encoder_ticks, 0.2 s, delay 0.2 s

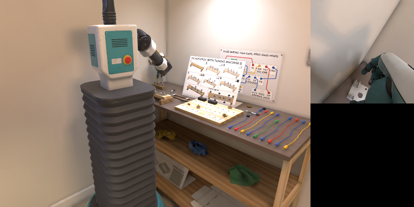R joints 22 49 65 23 -60 59, 483 -673 75, 24 11 -97, 39 -92 -1, 39, tips 15 10 125, 15 84 126, 6 44 74, -10 40 66, -21 39 59. Torso joints 394. Base. Camera -1030 462 510, 76 -55 -35, -59 -81 -2
2297,2600,2788,2315,1363,2716,39,15,10,125,15,84,126,6,44,74,-10,40,66,-21,39,59,394,0,0,2048

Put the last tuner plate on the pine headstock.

2343,2563,2687,2283,1427,2675,39,15,9,125,15,84,126,6,44,74,-10,40,66,-21,39,60,394,0,0,2048
